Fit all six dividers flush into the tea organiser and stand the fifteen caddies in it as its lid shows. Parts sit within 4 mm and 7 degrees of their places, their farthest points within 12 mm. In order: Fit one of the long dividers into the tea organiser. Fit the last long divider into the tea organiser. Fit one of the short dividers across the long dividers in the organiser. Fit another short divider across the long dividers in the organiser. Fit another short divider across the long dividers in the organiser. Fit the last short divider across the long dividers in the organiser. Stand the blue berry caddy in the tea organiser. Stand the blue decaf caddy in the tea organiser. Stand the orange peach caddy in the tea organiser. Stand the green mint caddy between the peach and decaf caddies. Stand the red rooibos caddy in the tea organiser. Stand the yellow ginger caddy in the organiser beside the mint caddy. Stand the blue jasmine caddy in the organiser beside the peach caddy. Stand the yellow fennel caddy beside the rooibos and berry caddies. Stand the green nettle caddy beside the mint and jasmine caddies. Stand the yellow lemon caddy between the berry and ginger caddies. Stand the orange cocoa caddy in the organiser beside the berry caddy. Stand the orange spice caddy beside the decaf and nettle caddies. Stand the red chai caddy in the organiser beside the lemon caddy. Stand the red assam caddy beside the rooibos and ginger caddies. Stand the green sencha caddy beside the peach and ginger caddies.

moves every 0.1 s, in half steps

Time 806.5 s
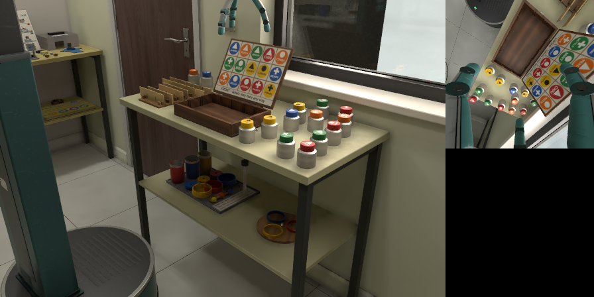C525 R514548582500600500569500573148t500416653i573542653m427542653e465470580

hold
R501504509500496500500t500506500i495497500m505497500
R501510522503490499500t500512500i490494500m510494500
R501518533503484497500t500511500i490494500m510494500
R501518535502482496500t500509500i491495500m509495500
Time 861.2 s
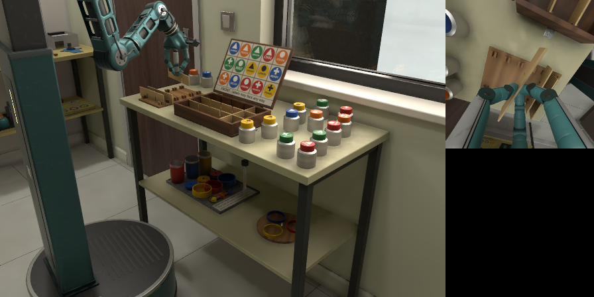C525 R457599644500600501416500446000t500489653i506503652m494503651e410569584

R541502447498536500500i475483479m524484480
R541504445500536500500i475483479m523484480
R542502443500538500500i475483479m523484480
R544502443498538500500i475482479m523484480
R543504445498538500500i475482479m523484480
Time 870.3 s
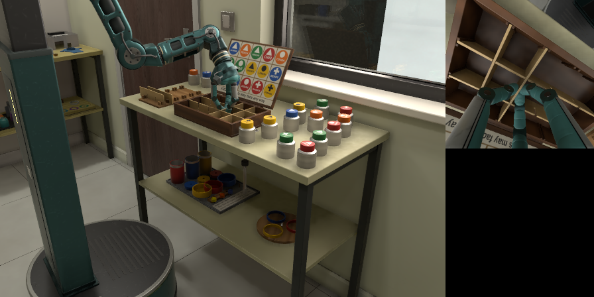C525 R502616584501600497432503573000t500489652i505503652m494503651e428566578

hold
R500502500t500513493i485491490m514492490
R500500500t500501500i499500500m501500500
Rt500499500i501500500m499500500
Rt500499500i501501500m499501500
Rt500499499i501501499m498501499
R500496502t500498499i502501499
R492478509500496500500t500493499i509505499m491505500
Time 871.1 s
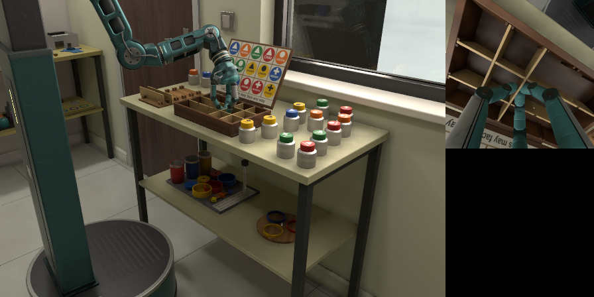C525 R502615584500600497432502573006t500485653i508505652m492505651e428566578

R481458515500488500500t500493499i509505500m490506501
R467464524500480500500t500496500i506504501m493504501
R455480532500474500500t500501500
R446492538500468502500m500500501
R441498541502464502500
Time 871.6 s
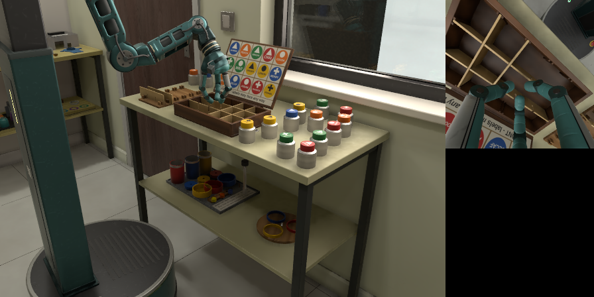C525 R493608591501600497419503558022t500481652i516509652m484509652e420569577

R441500543502462500500
R440500545502462500500
R440498545502464500500
R438500545502464500500
R438500545500462502500
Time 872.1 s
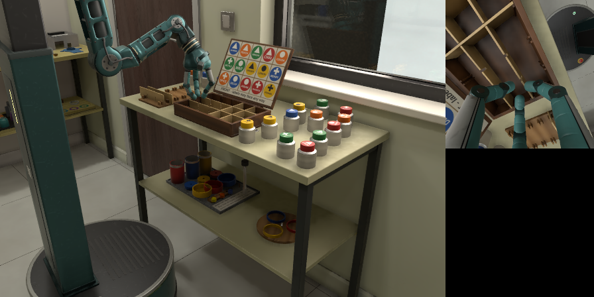C525 R476608603502600498404502527021t500481652i516509652m484509653e407571573

R441500543500462502500
R440500545502462502500
R438500545502464500500
R438500545502464500500
R438500545502462502500
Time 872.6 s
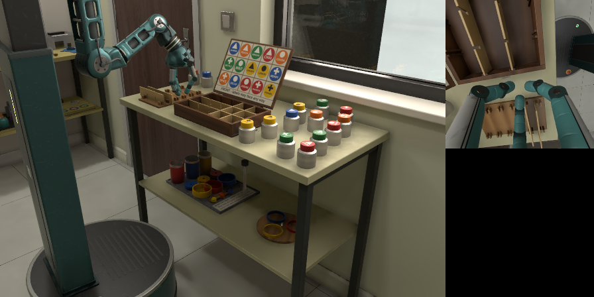C525 R460608615502600499400502493021t500481652i516509652m484509653e400571567

R440498545502462502500
R440498545502464502500
R441500543502464502500
R439500543502462502500
R438500545502462502500
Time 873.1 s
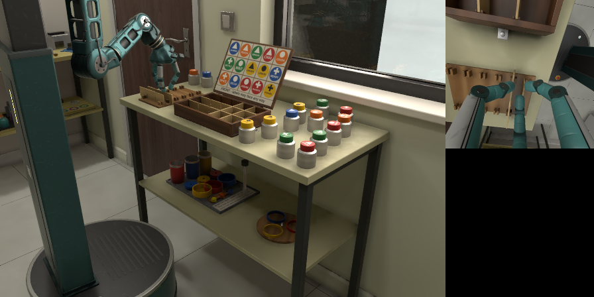C525 R444608627501600500409501459021t500481652i516509652m484509653e399571564

R440500545500464502500
R445500540500466502500
R452502535502470502500
R462508527502478502500
R474512519500484500500
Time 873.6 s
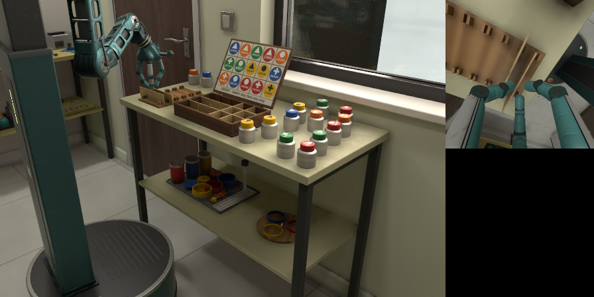C525 R430609637500600500424500435021t500481652i516509652m484509653e400571565

R486508509
hold
R500500500502500502500
hold
hold
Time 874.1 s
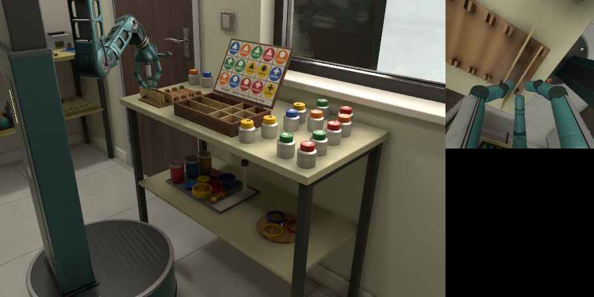C525 R428610638500600500426500432021t500481652i516509652m484509653e400571565

hold
hold
R499504496
R499506494
R499508496
R498510498
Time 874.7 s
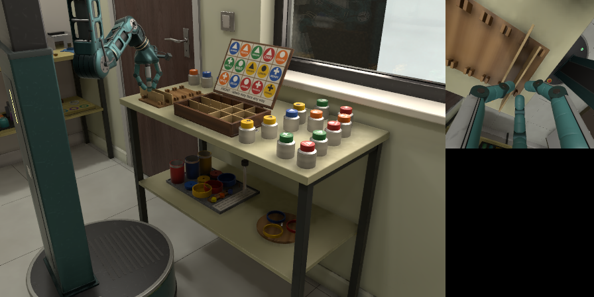C525 R428611637500600500426500432021t500481652i516509652m484509653e400571564

R500510500
R500508500
R500506500
R500506500
R500506500
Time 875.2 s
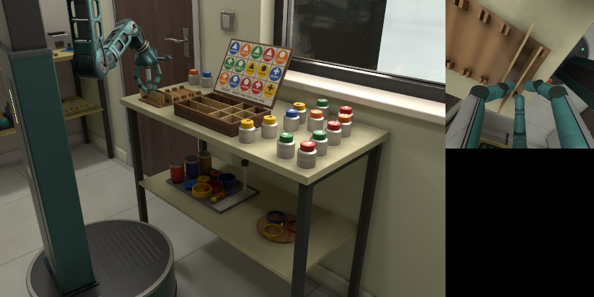C525 R428613637500600500426500432021t500481652i516509652m484509653e400571563

R500506500
R500508500
R500508500
R500506500
R498504498
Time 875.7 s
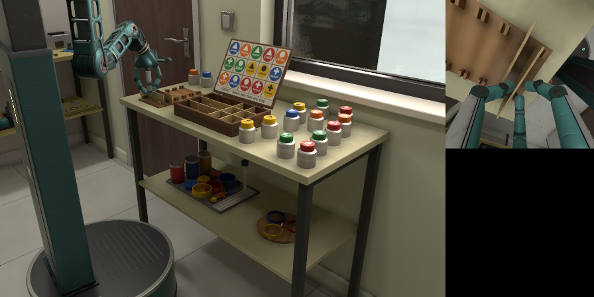C525 R428615637500600500426500432021t500481652i516509652m484509653e400571562

hold
R500502500
hold
hold
hold
Rt500502500i498499500m503498500
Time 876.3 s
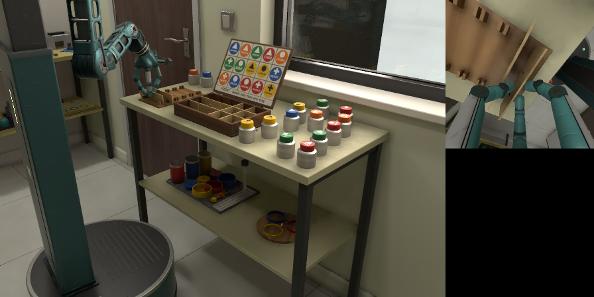C525 R428615637500600500426500432021t500481652i516509652m484509653e400571562

R502502502t500504500i496498500m505497500
Ri496497500
R504500503t500504501i495497500m505497500
Rt500504501i495497500m505497500
R502500502t500505500i495497500m505497500
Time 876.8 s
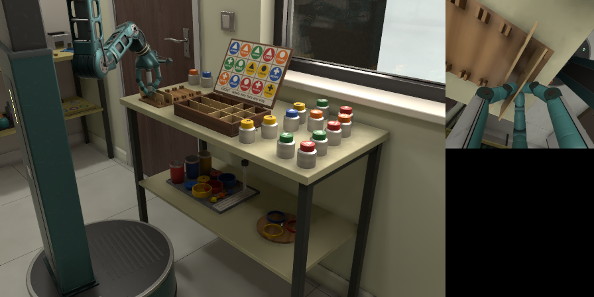C525 R429615638500600500426500432007t500487653i510506653m491505653e400571563

Rt500502499i495497499m506497499
Rt500503499i498499499m503498499
Rt500511495i489494493m512493492
Rt500520489i480488485m522487483
Rt500525485i473484478m528484476
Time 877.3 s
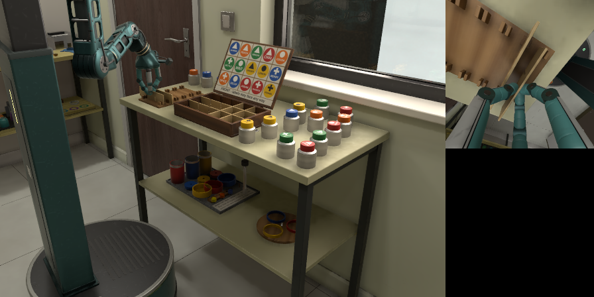C525 R429615638500600500426500432000t500489653i506503651m494503652e400571563

Rt500524485i475485479
R500498498t500524485
R500496500m526485478
R500492500
R500486500
R500470500
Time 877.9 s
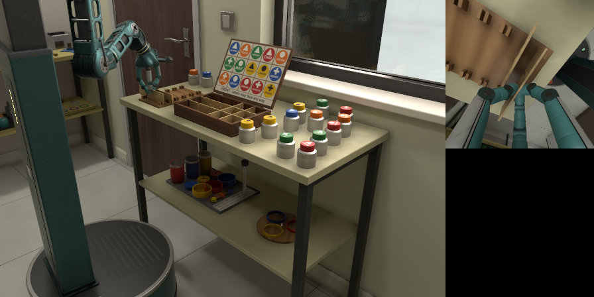C525 R429614638500600500426500432000t500489652i506503651m494503652e400571563

R502454498
R509438494498506500500
R521434486498516500500
R542454472500530500500
R561480459500542500500i475485479m526485479
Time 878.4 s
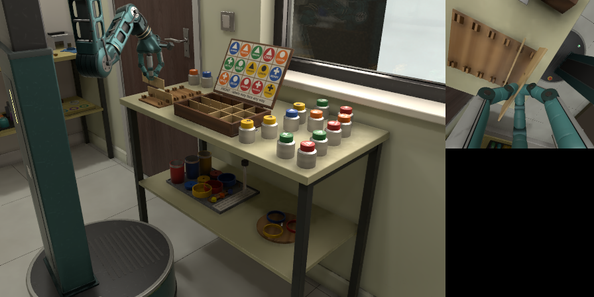C525 R432600636500600500421500438000t500489652i506503651m494503652e401571567

R575496448498552500500
R580502446498556500500
R582504445500558500500
R582506445500558498500
R583504443498558498500
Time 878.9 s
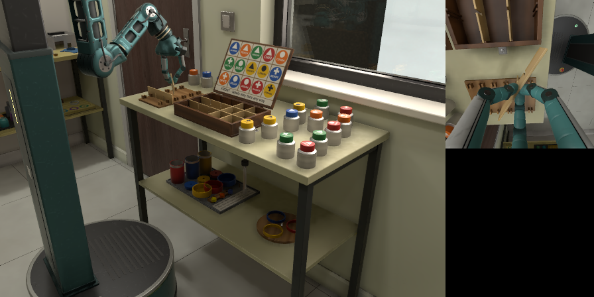C525 R454600620500600501401500488000t500489652i506503651m494503652e402571570

R582504445498558500500
R584504445498558500500
R584506445498558498500
R584504445498558498500
R582504445498558498500
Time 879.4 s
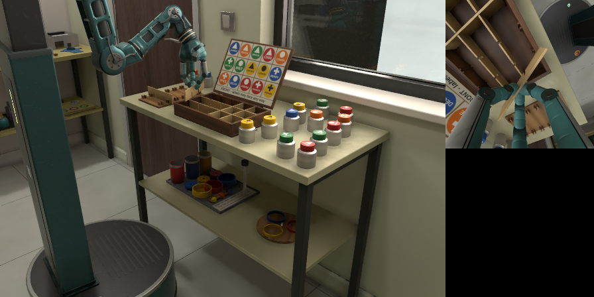C525 R476601605500600500408499540000t500489652i506503651m494503652e412570577

R578504446498556498500
R568506452498550500500
R552510465500536500500
R532514480500522500500
R514510491498510498500m525485480
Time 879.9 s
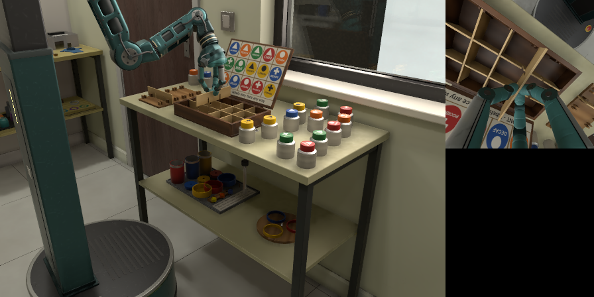C525 R492604595499600501431499572000t500489652i506503651m494503652e424567580

hold
hold
R500500502500500500500
hold
hold
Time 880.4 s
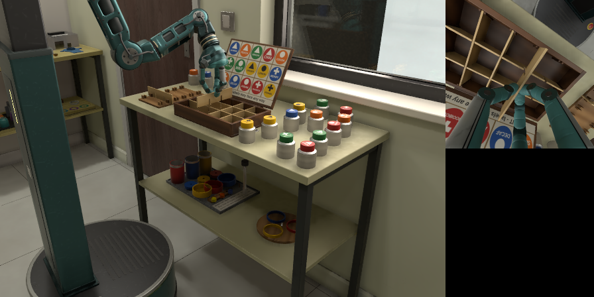C525 R493604594500600500432500573000t500489652i506503651m494503652e424567580

hold
R500502500498500498500
R500506500496500497500
R500508500
R500506500
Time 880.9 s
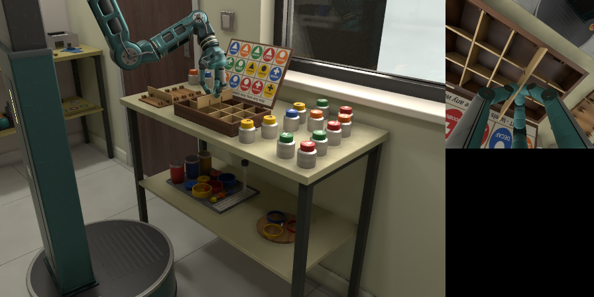C525 R493605594501600498432502573000t500489652i506503651m494503652e423567580

R500504500
R500504500m524485481
R500504502
R500504502
hold
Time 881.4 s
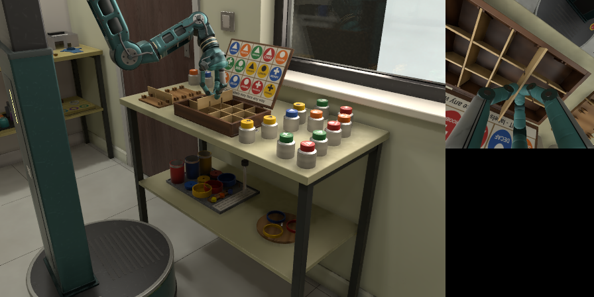C525 R493606595501600498432502573000t500489652i506503651m494503652e423568580

R498502500
R498502498i474485478
R500500498
R502500498
hold
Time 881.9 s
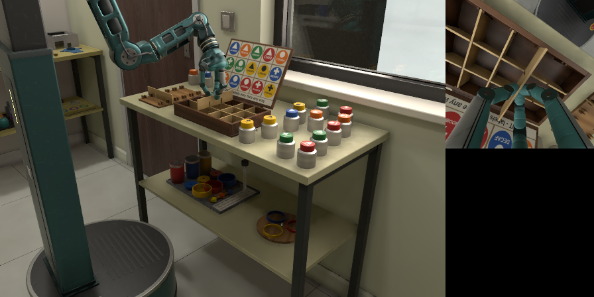C525 R493607594501600498432502573000t500489652i506503651m494503652e423568580

R502502502
hold
R500502502
R498502502m523486482
R498502500
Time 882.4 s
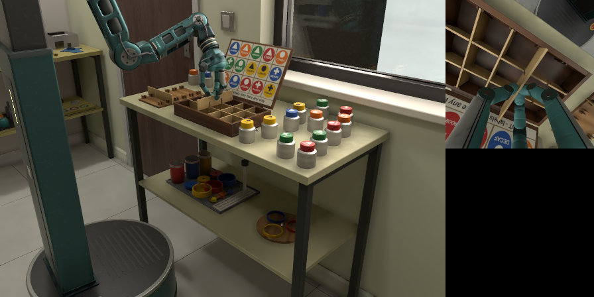C525 R492607595501600498432502573000t500489652i506503651m494503652e423568580

R500502498i475486479m527485477
R502502498
hold
R500504500
R500506500
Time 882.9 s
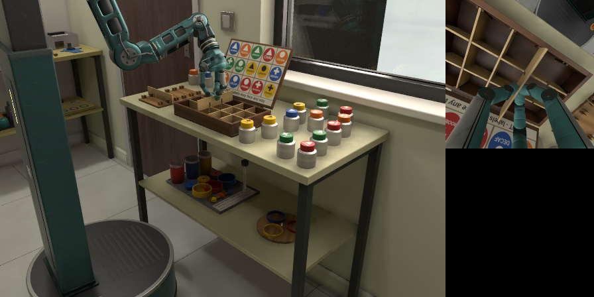C525 R493607594501600498432502573000t500489652i506503651m494503652e423568580

R500508500
R500508500
hold
hold
hold
R500504502
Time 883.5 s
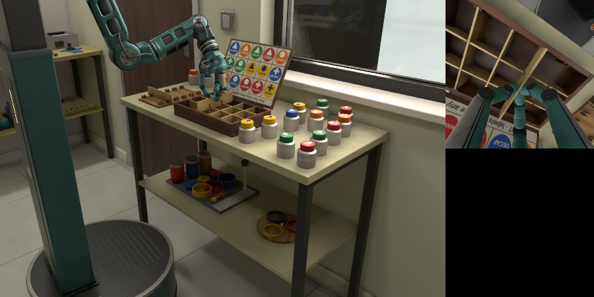C525 R493608594501600498432502573000t500489652i506503651m494503652e423568580

R500506502498500500500
R500506502
R500508500
R498508500
R498508498
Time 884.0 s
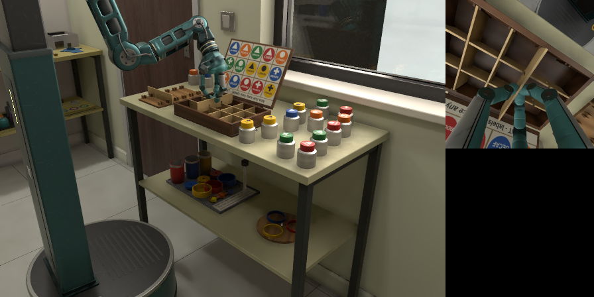C525 R493609594502600498432503573000t500489652i505503651m494503652e422568580

R500510498
R500510498
hold
R500506500
R500508502
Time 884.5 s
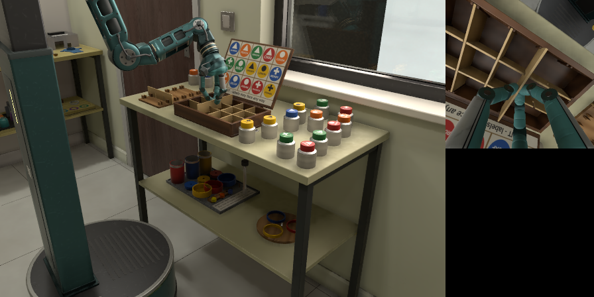C525 R493611594502600498432503573000t500489652i505503651m495503652e422568580

R500508502
R500508500
R500510498
R500512498
R500512498
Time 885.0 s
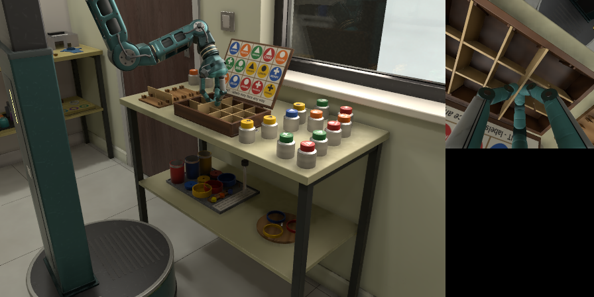C525 R493613594502600497432503573000t500489652i505503651m495503652e422568579

R500510498
R500510500
R498512500
R498510502
R498508500
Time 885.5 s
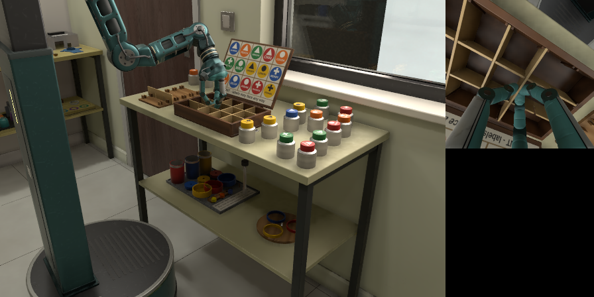C525 R492615594502600498432503573000t500489652i505503651m495503652e421568579

R500508498
R500506498
R500506500
R500508500
hold
hold
